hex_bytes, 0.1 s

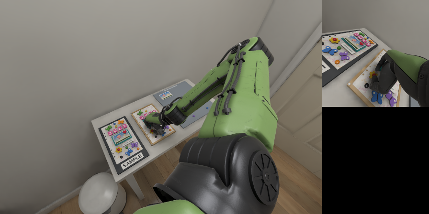R -43 595 372, -7 100 -6, -74 -1 67, 8, tips 18 31 107, 18 63 108, 7 44 74, -10 40 65. Base. Head -51 48. Camera 606, 0 75 67, 100 0 0

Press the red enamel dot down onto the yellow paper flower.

80B7C67FF7F67F188CDFE800800800800800800800800800800800800800800800800800
